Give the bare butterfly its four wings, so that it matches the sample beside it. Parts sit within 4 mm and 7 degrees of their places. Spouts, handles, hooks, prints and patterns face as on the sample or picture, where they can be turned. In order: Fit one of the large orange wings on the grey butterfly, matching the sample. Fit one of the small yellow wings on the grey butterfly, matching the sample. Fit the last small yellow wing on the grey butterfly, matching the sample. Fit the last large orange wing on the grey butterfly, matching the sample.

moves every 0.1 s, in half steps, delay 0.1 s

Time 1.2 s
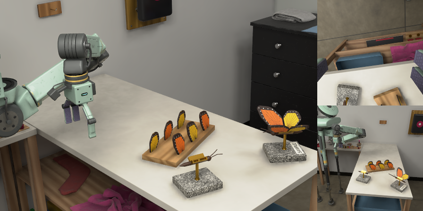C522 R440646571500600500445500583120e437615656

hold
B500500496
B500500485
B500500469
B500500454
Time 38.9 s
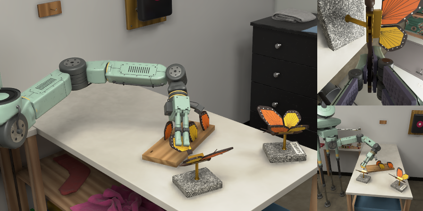C522 R511675602503562421527424441004e419635663

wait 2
R502504497
R503508492
R504510491
R503508492
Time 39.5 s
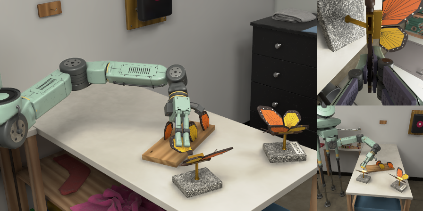C522 R511675602503562421527424441004e420636663

R502506497
R501502498
hold
hold
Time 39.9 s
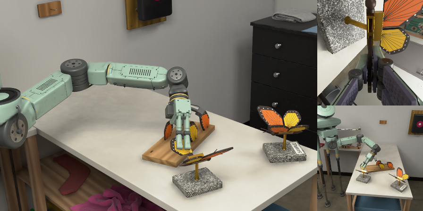C522 R511677600503562421527424441004e421636663

R503504495
R504508491
R505510489
R505510489
hold
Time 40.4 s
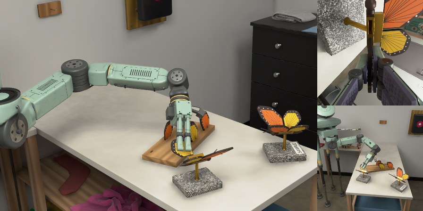C522 R512678599503562421527424441004e421637663

hold
hold
R501504498500500500510
hold
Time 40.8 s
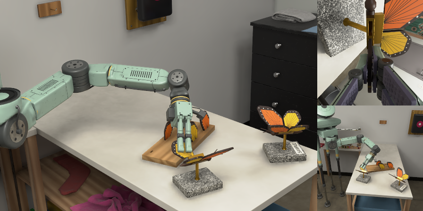C522 R512678598503562421527424441004e422637662

hold
hold
R497494505500500500520
R492484516500502500500
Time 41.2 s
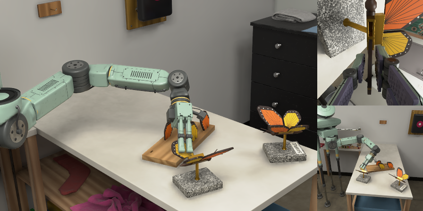C522 R512679598503562421527424441017e422637662

R489474524506508502500
R488468528515516503500
R489468524521524505500
R492470523523530506500
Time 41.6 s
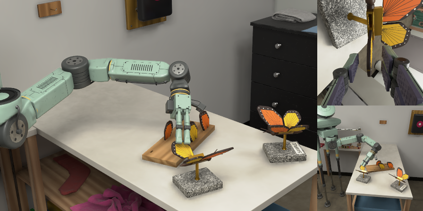C522 R510674603498565424524427436036e422633661

R494476527523532506500
R497482529521532502500
R501486534518534498500
R506492538515536496500
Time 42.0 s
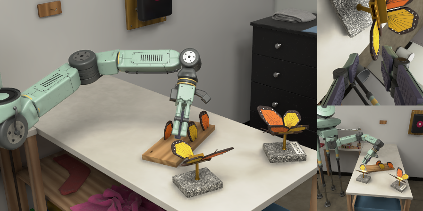C522 R509668608481576438510439422036e431627654

R509496540514536493500
R513502542511538491500
R515504546509538490500
R516506547507536490500
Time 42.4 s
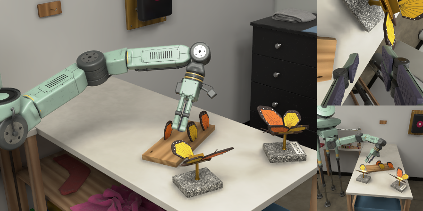C522 R511667617470583453484447417036e439625646

R516506547508536488500
R516508547509538490500e531494461
R516508547509538490500e529482457
R518506548508538488500e526482457
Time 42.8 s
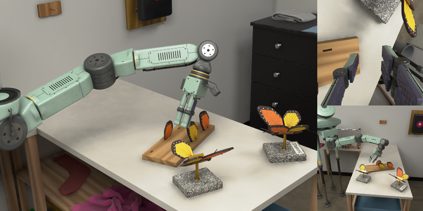C522 R514668627466588466459453422036e446626639

R518504548509538487500e521486466
R517504546508536488500
R516504547509536490500
R518506548509536490500
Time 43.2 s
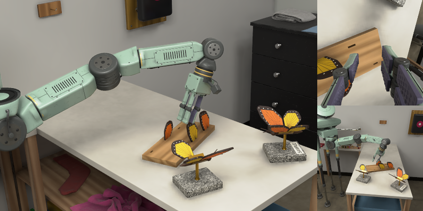C522 R518669639466592482433463436036e451624631

R518506548508538488500
R519506547508538488500
R519504547508536488500
R517504546508536488500
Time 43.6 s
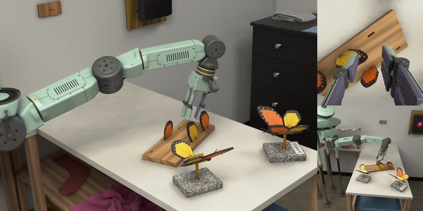C522 R522670649471596496415472456036e454625627

R518504548508536488500
R518504548508536488500
R519504547508538488500
R519504547508538488500
